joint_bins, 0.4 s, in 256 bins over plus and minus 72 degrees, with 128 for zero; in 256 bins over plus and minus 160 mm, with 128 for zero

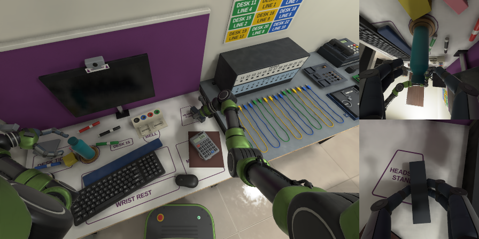R joints 1 27 59 48 -93 40, 674 -109 776, 40 30 -87, 60 -80 0, 25, tips 0 -21 145, 12 21 146, -12 21 147. L joints 63 25 77 62 -104 157, 415 533 908, 7 -76 -64, 100 9 0, 66, tips 0 42 146, 12 -40 146, -12 -41 146. Torso joints 605. Base. Head 0 57. Camera 104 2 1597, 54 0 -84, 0 -100 0

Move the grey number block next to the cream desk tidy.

128 128 127 128 128 128 21 128 129 127 128 127 128 128 127 128 128 128 129 128 128 128 133 128 128 128 128 128 128 128 128 128 128 128 128 128 128 128
